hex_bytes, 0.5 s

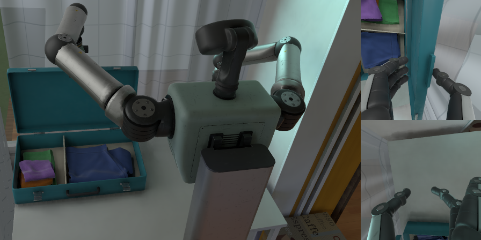R 319 1040 1491, 15 98 13, 28 8 -96, 43, tips 0 -31 145, 23 100 131, 0 30 147, -23 101 130. L -350 862 1468, -8 95 31, -26 -32 91, 50, tips 0 33 145, 23 -35 147, 0 -35 147, -23 -35 147. Base. Camera 1320, 8 59 80, 99 -13 0

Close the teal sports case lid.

8018047FE800800800A678008008008008008008008008008008008007FD7B07AA8D97FF7FBD838006E97AE8008997DE8008957E78008957E7800800800
